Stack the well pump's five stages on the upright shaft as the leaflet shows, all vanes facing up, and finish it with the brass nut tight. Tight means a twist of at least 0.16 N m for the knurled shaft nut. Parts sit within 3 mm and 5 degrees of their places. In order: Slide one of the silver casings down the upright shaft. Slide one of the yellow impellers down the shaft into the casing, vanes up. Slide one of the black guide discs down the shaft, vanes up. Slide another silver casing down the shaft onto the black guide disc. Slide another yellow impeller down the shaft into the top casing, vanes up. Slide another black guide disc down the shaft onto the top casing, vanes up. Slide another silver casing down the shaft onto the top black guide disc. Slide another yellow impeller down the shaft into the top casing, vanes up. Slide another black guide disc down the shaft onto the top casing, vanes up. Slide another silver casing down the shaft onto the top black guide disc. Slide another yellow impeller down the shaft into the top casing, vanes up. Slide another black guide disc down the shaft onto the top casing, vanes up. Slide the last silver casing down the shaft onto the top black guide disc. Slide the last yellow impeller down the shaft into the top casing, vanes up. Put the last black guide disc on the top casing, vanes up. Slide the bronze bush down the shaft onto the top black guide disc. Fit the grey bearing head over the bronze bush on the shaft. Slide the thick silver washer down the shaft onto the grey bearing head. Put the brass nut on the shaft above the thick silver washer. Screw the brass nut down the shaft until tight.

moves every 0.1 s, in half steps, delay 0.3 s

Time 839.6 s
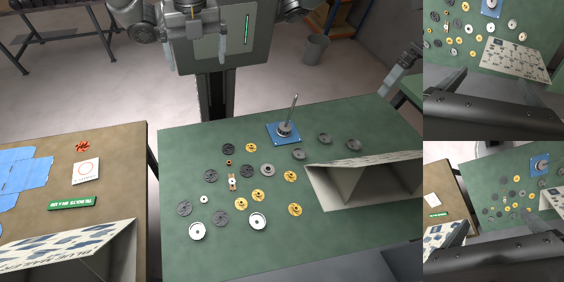C555 R485578366500600500599500517110e425496398 L599582341500600500599500517110e606515404

hold
B497500506
B489500520
B478499539
L504496511 B470499554
R506494515 L507494517 B466498560
B467498558
B472499548
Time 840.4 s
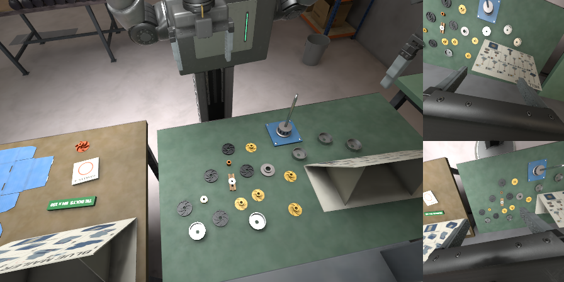C555 R493579372500600501596500527110e430496399 L609583358500600501596500527110e609515423

L494502491 B482499531
R494504488 B492500513
R496504489 L496504486
hold
hold
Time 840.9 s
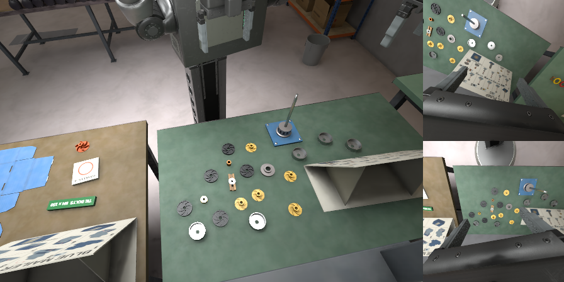C555 R504578386500600500591500541110e437496401 L620582390500600499591500541110e611515452

hold
hold
hold
L500500497
hold
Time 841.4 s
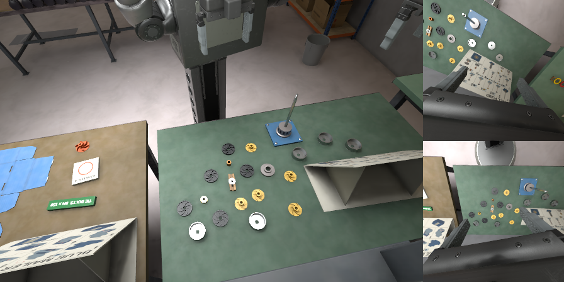C555 R503578386500600500592500540110e437496401 L620582389500600500591500541110e611515451

hold
hold
R499500502 L499500502
R500512500e500512500 L500512500e500512500
R500528500e500528500 L500528500e500528500
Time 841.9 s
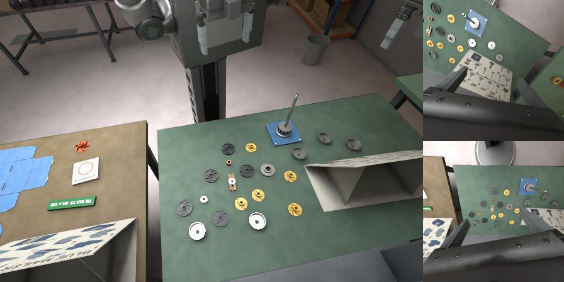C555 R503578385500600500592500540110e437496401 L620582388500600500591500541110e611515451

R500544500e501542498 L500546500e503544500
R500552500e501548496 L500554500e504550501
R500554500e501548496 L500554500e506550499
R500548500e501546498 L500546500e502546501
R500534500e498542506 L500532500e493538499
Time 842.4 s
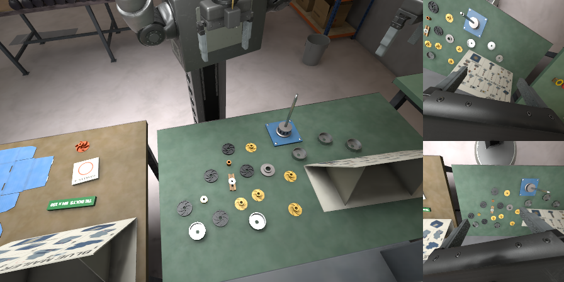C555 R503586385500600500591500540110e437503401 L620590388500600500591500541110e612522451

Re499526507 Le491522498
hold
L499498502
hold
hold
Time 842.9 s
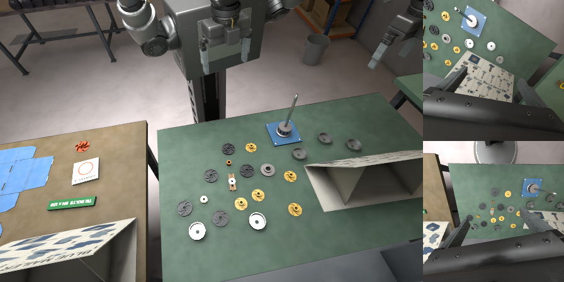C555 R503593385500600500592500540110e437511401 L620597388500600500591500541110e611530451

L498502499500506500466
L494508501500540500500e492490506
L490514502500576500500e490486510
L479524503502598501500
L467536502503602500500
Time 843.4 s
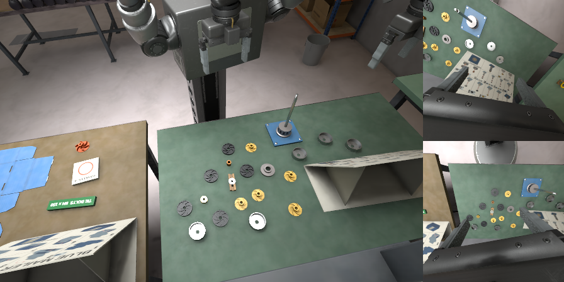C555 R503593385500600500591500540110e437511401 L620598388500600500595500532092e611529451

L459550500503604500500e510508498
L454558499504602498500e519520490
L456566500503602497500e521526484
L465570502504602495500e521530481
L478578505505602494500e523536478
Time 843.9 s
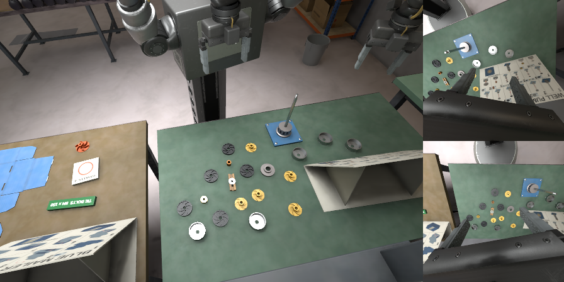C555 R503593385500600500592500540110e437511401 L612608389501600502585500447076e611530451

L494582508505602491500e526540478
L511586509503602487500e535544485
L524588512500602484500e542548493
L535592514497600482500e556560502
L541594516494602479500e565570515
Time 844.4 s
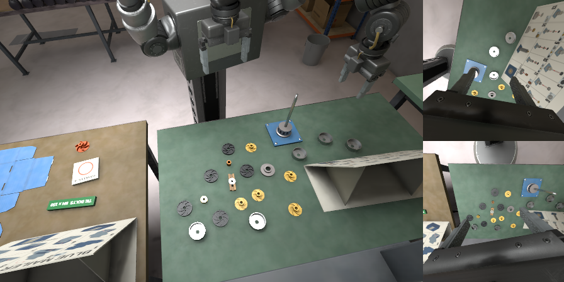C555 R503593385500600500592500540110e437511401 L607627390510599501513500401076e617539446

L541594516489600478500e575584528
L537596518484600479500e587604545
L527594517478598479500e592616568
L519594518474596481500e595632596
L510586516470588486500
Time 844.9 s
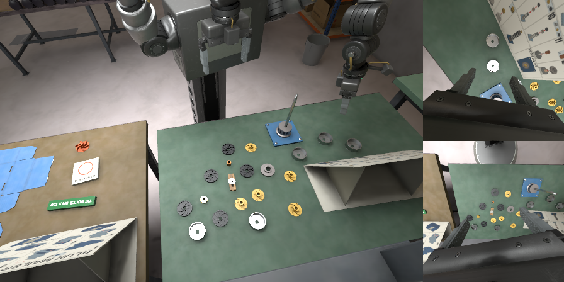C555 R503593385500600500592500540110e437511401 L617651393521596480432500426076e634558451

L503578515469580490500
L498570512468574495500
L494564511469572500500
L495558506468572505500
L496556502468568507500
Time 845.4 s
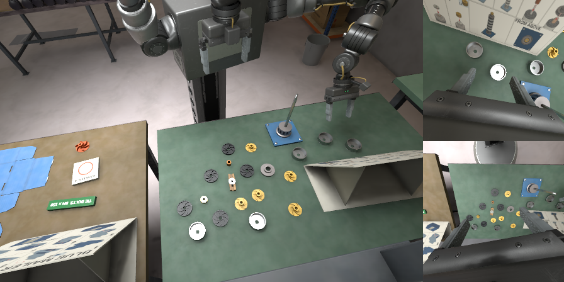C555 R503593385500600500591500540110e437511401 L619672397504585448400500493076e652588478

L495550496472558508500e501538534
L495534496482538506500e499522504
L497514495490518502500e500508497
hold
L497498500499500502500
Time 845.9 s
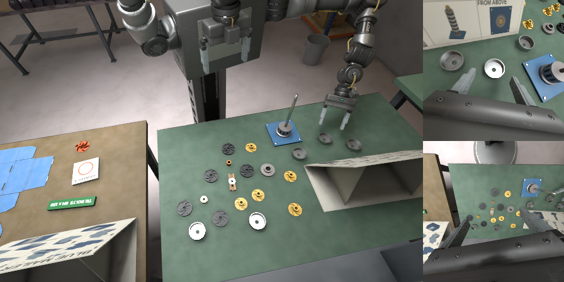C555 R503593385500600500592500540110e437511401 L618685397471572437409500542076e654602492

hold
L498504496
L491518485
L485530475
L481536469
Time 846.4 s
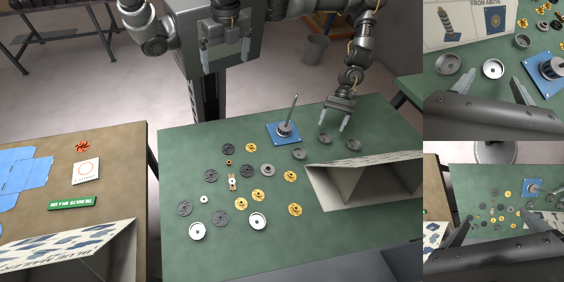C555 R503593385500600500591500540110e437511401 L617686397469571436410500544076e654602492

L483534470
L486530476
L490520481500500500500
hold
L498502496
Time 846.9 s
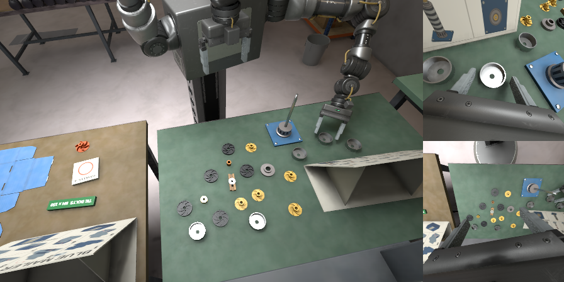C555 R503593385500600500592500540110e437511401 L613694390469571436410500544076e653607482

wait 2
L500500500500500500460
L500500500500500500460
L500500500500500500460
L499500502500500500460
L499500502500500500460
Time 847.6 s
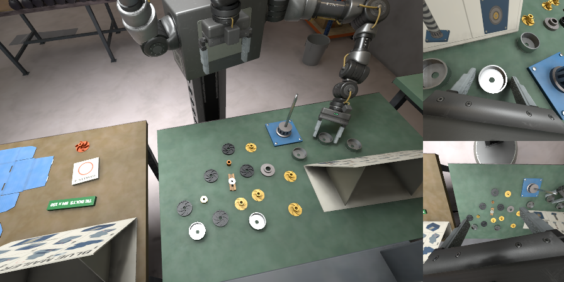C555 R503593385500600500591500540110e437511401 L613695389469571437410500544072e652607480

L500500500500500500490
L500498500500500500490
L500480500500502500490
L499454502500506500500
L490426502500516500500
L479406506500526500500e505446512
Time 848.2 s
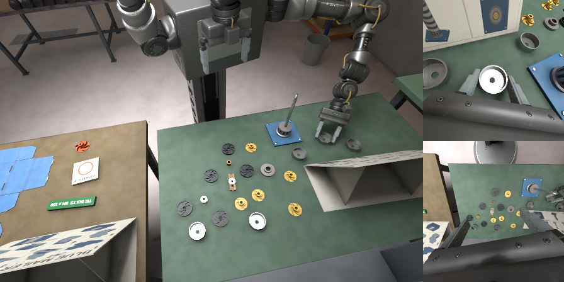C555 R503593385500600500592500540110e437511401 L613695389469571437410500544058e653607481

L465398508500532500500
L456400510500534500500
L447402514500534500500
L443402516502534501500
L442404517502534501500
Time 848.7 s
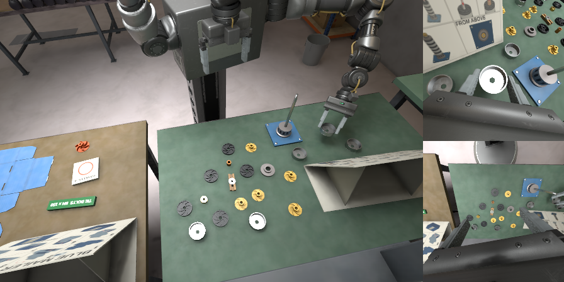C555 R503593385500600500592500540110e437511401 L608675390458571443419500559058e653596484

L442404514500536500500e494450485
L440406516500536500500e491446480
L440404516500534500500e488446477
L440406516500532500500e486450476
L438408516500532500500e484452472
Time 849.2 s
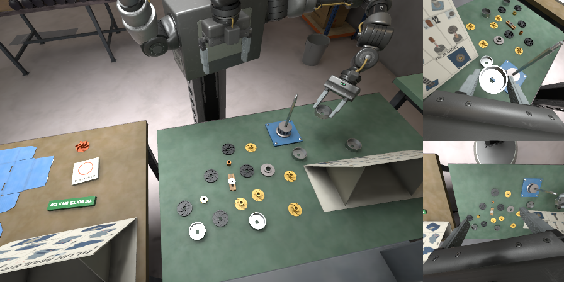C555 R503593385500600500592500540110e437511401 L594651394443571457440500580058e652584482

L428426518502532501500e485454467
L420450522502530501500
L432486519500524500500
L456514513500516500500
L479522506
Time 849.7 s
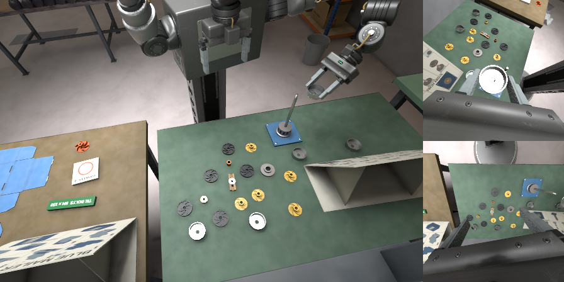C555 R503593385500600500591500540110e437511401 L578630399434571475464500593058e649572475

L493512502
hold
hold
hold
L496508502
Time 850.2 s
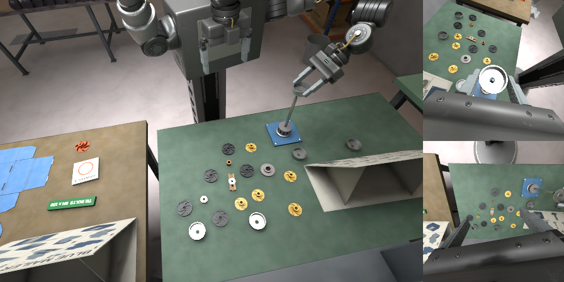C555 R503593385500600500591500540110e437511401 L570632401432571481473500596058e648573471

L492516504
R500500500 L492524504
L496524502
L500528500
L500532500
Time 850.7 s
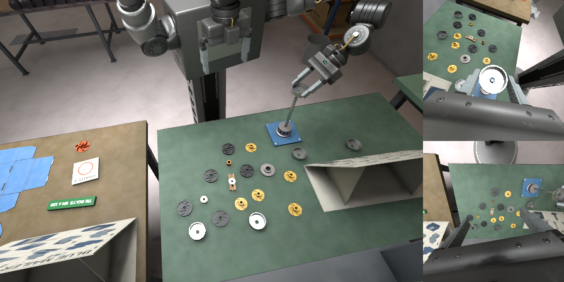C555 R503593385500600500591500540110e437511401 L569634401432571481473500596058e648574470

L500540500
L500548500
L500562500e503528487
L500576500e503534484
L500586500e502544481
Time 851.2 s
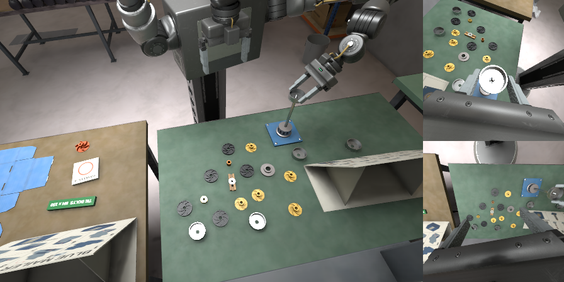C555 R503593385500600500592500540110e437511401 L569643401432571481473500596058e649579468

L502590501e501548480
L502590501e501546480
L502588501
L499584502
L499572502
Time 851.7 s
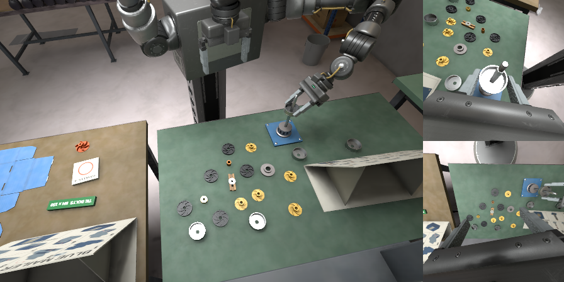C555 R503593385500600500592500540110e437511401 L569663401432571481473499596058e649589463

L500556500
L500538500
L500520500
hold
hold
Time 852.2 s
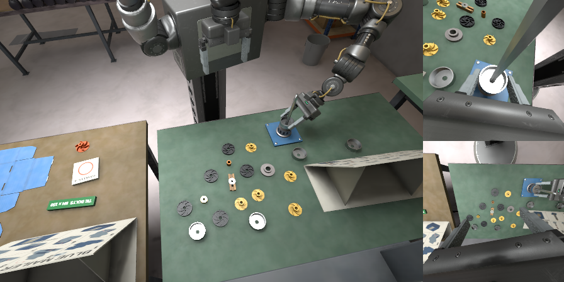C555 R503593385500600500591500540110e437510401 L569681401432571481473500596058e648600459

R500500500500500500460 L500500500500500500518
R500500500500500500460
R500500500500500500460
R500500500500500500460
R500500500500500500460
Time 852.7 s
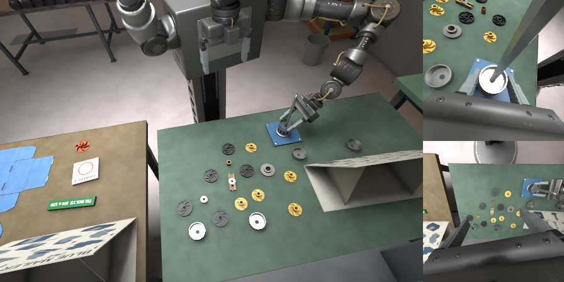C555 R503593385500600500592500540099e437510401 L569683402432571481473500596065e648600459

R500500500500500500464
hold
hold
R500500500502502501500 L502496501
R505508497507512504500e512514476 L515478504500496500500
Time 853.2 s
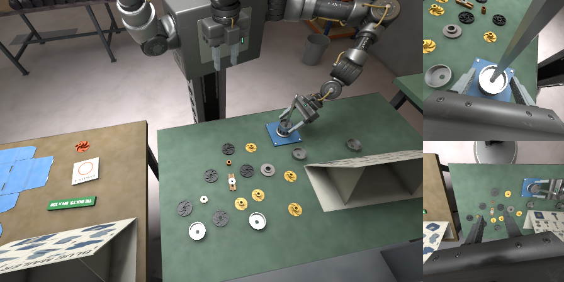C555 R503593385500600500592500540034e437510401 L569683402432571481473500596076e648600459

R513518490515526504500e523526449 L534458509500490500500
R525536482519532505500e535536433 L555442514500480500500
R536550475521534507500 L571436517500470500500
R544564469520532504500 L582442520500464500500e520472612
R550572464520534504500 L587450523500462500500
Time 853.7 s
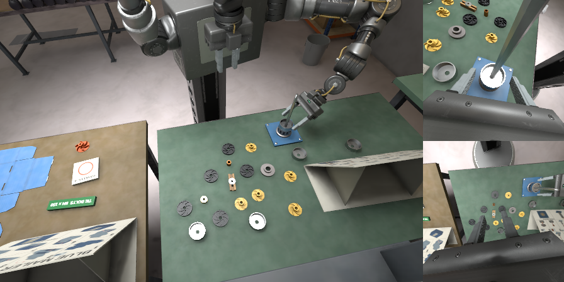C555 R506597383498600509596500527034e441515393 L575675403434571476466500594076e651596468

R554580459520534501500 L589460524500462500500
R555586455518534500500 L592464524500460500500
R557586453520532498500 L592466524500460500500
R558586454520532498500 L595464523500460500500
R558586454519532495500 L595464523500462500500
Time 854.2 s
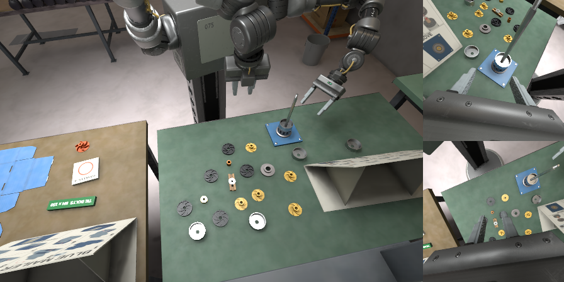C555 R518615374500596527600500498034e454530374 L597663409445571456437500578076e653593497

R556588453518532494500 L596464525500462500500
R556586453518532494500 L599464524500462500500
R556588453516532493500 L602464527501462498500
R558588452516532493500 L605462527503460500500
R558588452516532490500 L598464526502462501500
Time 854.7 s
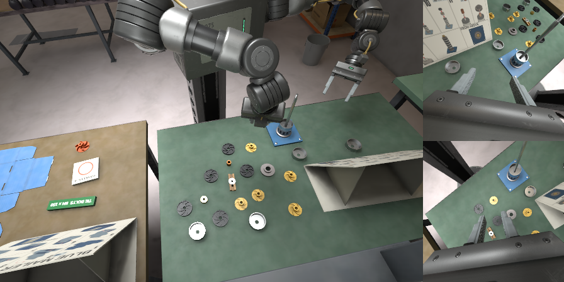C555 R533636363512590541596501471034e464552359 L621654415462570440415500553076e650597519

R558588452516530490500 L582470520500462500500
R558588452515530489500 L560480515501466498500e487516523
R557586453512530489500 L533488507501478498500
R555588455512530489500
R556590458513530487500
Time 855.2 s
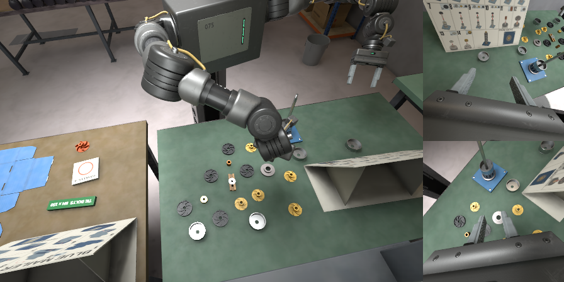C555 R547659351529582549585501447034e471578351 L643646421484571431403499523076e645600530

R553588463513532485500
R540574476509528486500
R526554490506520489500
R513528497502510494500
hold
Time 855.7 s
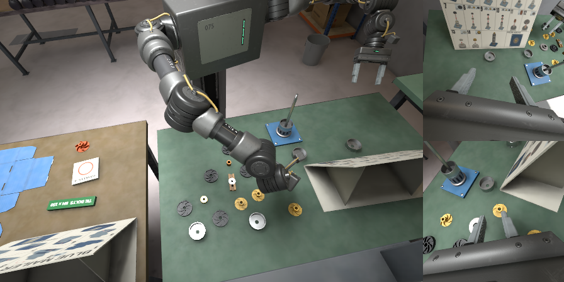C555 R560681342549573548569501428034e477604352 L645646421486571431402500519076e645601530

R501500498
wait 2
R511514512501500498500
R522528521
R528538528
R528536526
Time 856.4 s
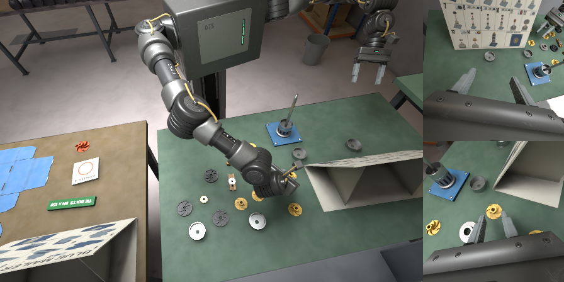C555 R561684342553571546566500425034e477609352 L644646421486571431402500519076e645601530

R525532523
R519522515
R511512509
R503504503
hold
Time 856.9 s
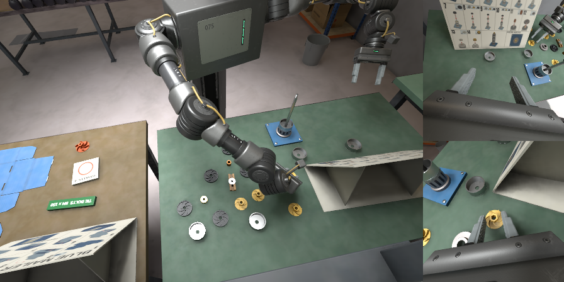C555 R568693348553570547566500425034e483615356 L645646421486571431402500519076e645601530

hold
hold
R498500499500500500466
hold
hold
hold
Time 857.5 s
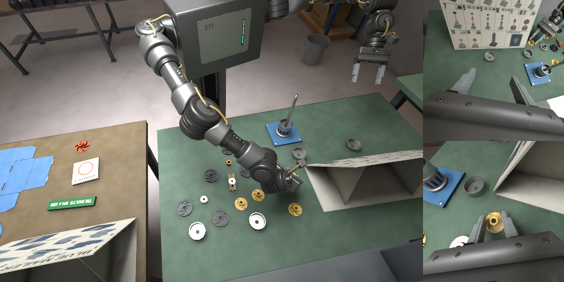C555 R569694348553570547566500425033e483616356 L644646421486571431402500519076e645601530

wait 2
R500486503
R500460503
R501430508
R499406523500502500500
R501398542
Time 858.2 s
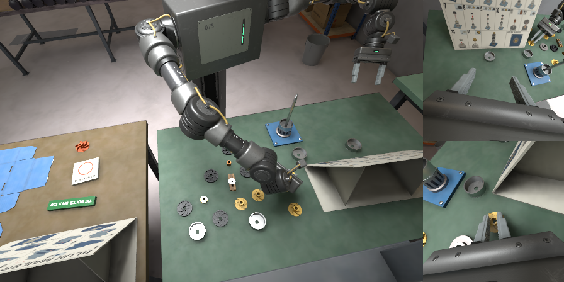C555 R569692349553570547566500425016e482614355 L645646421486571431402500519076e645601530

R501398555
R504404565
R504408568
R504410573
R504410573
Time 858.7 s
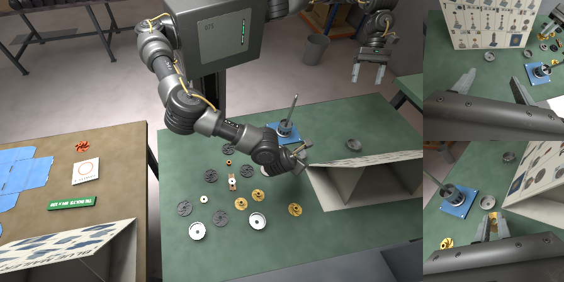C555 R569669357554571546565500424016e473597350 L644646421486571431402500519076e645601530

R504408573500500500500
R503410572
R503412575
R503414575
R504424581
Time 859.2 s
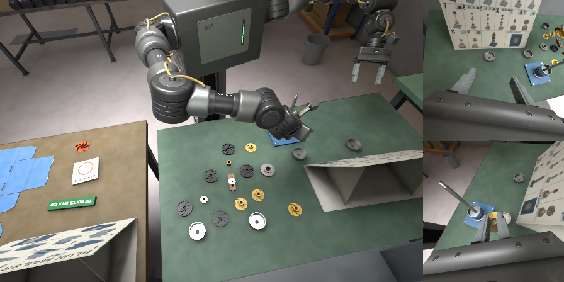C555 R570647375554571545565500424016e469584350 L644646421486571431402500519076e645601530

R505444589
R504474583
R505508561500502500500
R502524533
R500518513
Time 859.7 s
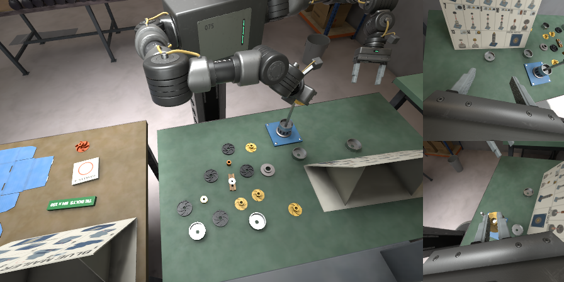C555 R571629396554571545565500424016e472575353 L644646421486571431402500519076e645601530

hold
hold
hold
R502504504
R504512508500498500500
